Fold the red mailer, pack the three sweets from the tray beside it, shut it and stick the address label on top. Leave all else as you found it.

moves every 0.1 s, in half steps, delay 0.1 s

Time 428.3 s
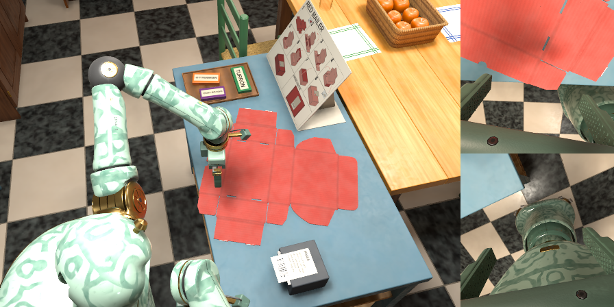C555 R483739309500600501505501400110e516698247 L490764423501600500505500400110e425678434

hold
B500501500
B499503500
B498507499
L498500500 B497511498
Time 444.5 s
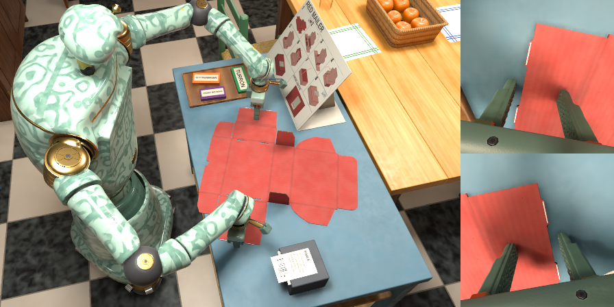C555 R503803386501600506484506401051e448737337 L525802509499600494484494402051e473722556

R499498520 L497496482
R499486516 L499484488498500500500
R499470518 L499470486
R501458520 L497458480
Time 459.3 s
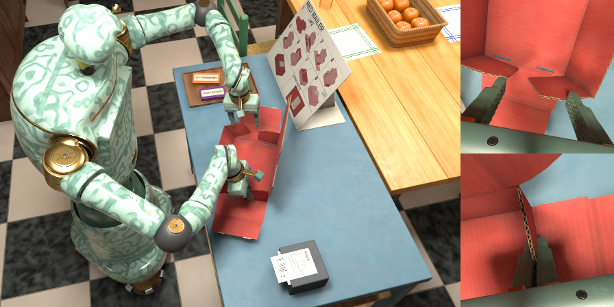C555 R514798418538592494484501401002e463735356 L515781479515599496403515521076e478717547

L540520493502500504500
L534522496502498504500
L526522496502498506500
L518522497503500508500
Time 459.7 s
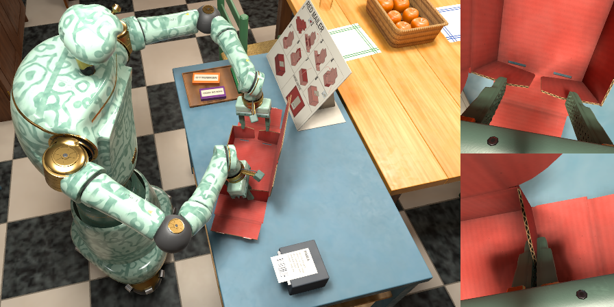C555 R514798418538592494484501401002e464735356 L523784477509600498403509521075e481719541

L510522499503500512500
L502518502503498514500
L500518502501498508500
hold
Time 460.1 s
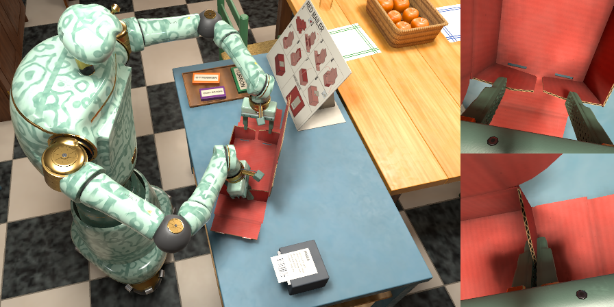C555 R514798418538592494484501401002e463735356 L523785477501600499402502522075e482719537

hold
R500502500500500502540 L500520502
R500500500500500502540 L500522502502500504500
R502494500500500502540 L498524502
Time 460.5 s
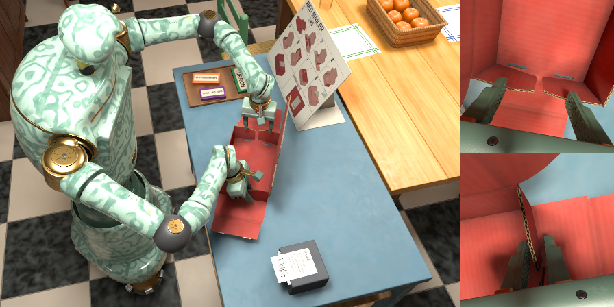C555 R514798418538592494484501401042e463735356 L524785477502600499402502522075e482719537

R502484500500500502527
R500460496 L498524502500498506500
R495436490
R490424473498500500500
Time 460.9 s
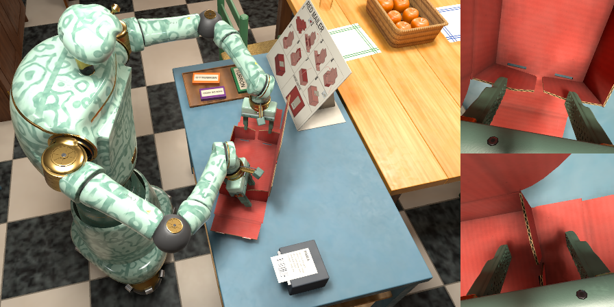C555 R513789417538592495484501401069e464730354 L523785477502600499402502521074e482719537

R484426451496502498500
R476462424492502497500
R473502400488502495500
R472524388488504495500
